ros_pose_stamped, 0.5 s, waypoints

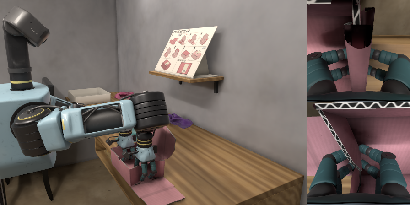R 434 -82 15, 0 0 -100, 1 100 0, 0, tips 17 -8 128, 19 7 128, -19 7 128, -19 -9 128. L 434 108 -4, 1 0 -100, 2 100 0, 4, tips 19 10 107, 19 -11 107, -19 -10 107, -19 10 106. Base. Camera 42 -861 528, 47 85 -24, 87 -49 0
right_pose: {position: {x: 0.4343, y: -0.0819, z: 0.0151}, orientation: {x: 0.007, y: 1.000, z: 0.000, w: 0.002}}
right_gripper: {position: 0.0000}
right_thumb: {thumb_x: 0.0175, thumb_y: -0.0081, thumb_z: 0.1281}
right_index: {index_x: 0.0186, index_y: 0.0072, index_z: 0.1282}
right_middle: {middle_x: -0.0186, middle_y: 0.0074, middle_z: 0.1282}
right_ring: {ring_x: -0.0186, ring_y: -0.0089, ring_z: 0.1283}
left_pose: {position: {x: 0.4337, y: 0.1077, z: -0.0038}, orientation: {x: 0.008, y: 1.000, z: -0.001, w: 0.005}}
left_gripper: {position: 0.0043}
left_thumb: {thumb_x: 0.0186, thumb_y: 0.0099, thumb_z: 0.1073}
left_index: {index_x: 0.0186, index_y: -0.0105, index_z: 0.1070}
left_middle: {middle_x: -0.0186, middle_y: -0.0102, middle_z: 0.1068}
left_ring: {ring_x: -0.0186, ring_y: 0.0105, ring_z: 0.1064}
base: {forward: 0.0000, left: 0.0000, turn_left: 0.000}

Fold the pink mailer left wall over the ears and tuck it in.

right_pose: {position: {x: 0.4395, y: -0.0615, z: 0.0232}, orientation: {x: 0.003, y: 0.996, z: -0.001, w: 0.084}}
right_gripper: {position: 0.0343}
right_thumb: {thumb_x: 0.0185, thumb_y: -0.0261, thumb_z: 0.1303}
right_index: {index_x: 0.0186, index_y: 0.0250, index_z: 0.1304}
right_middle: {middle_x: -0.0186, middle_y: 0.0238, middle_z: 0.1305}
right_ring: {ring_x: -0.0186, ring_y: -0.0298, ring_z: 0.1309}
left_pose: {position: {x: 0.4352, y: 0.1082, z: -0.0165}, orientation: {x: 0.009, y: 1.000, z: -0.001, w: 0.001}}
left_gripper: {position: 0.0000}
left_thumb: {thumb_x: 0.0186, thumb_y: 0.0076, thumb_z: 0.1055}
left_index: {index_x: 0.0186, index_y: -0.0060, index_z: 0.1048}
left_middle: {middle_x: -0.0186, middle_y: -0.0060, middle_z: 0.1047}
left_ring: {ring_x: -0.0186, ring_y: 0.0060, ring_z: 0.1041}
base: {forward: -0.0001, left: -0.0001, turn_left: 0.000}
